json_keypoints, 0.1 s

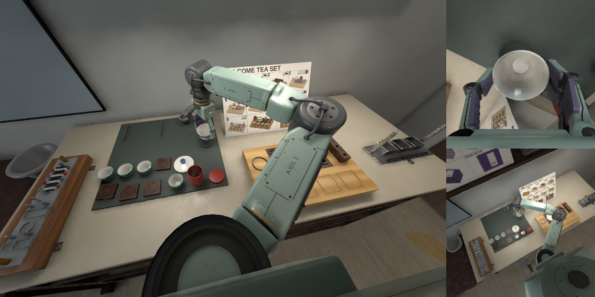R 725 -32 72, 0 0 -100, 86 51 0, 77. Base. Head -11 50. Camera 232 -15 529, 63 -12 -77, -19 -98 0
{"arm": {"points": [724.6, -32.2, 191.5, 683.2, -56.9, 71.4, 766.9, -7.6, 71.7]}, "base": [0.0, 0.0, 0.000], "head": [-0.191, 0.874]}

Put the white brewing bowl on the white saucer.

{"arm": {"points": [701.1, -68.2, 210.8, 661.8, -91.2, 90.8, 740.7, -44.9, 90.9]}, "base": [-0.1, 0.0, 0.000]}
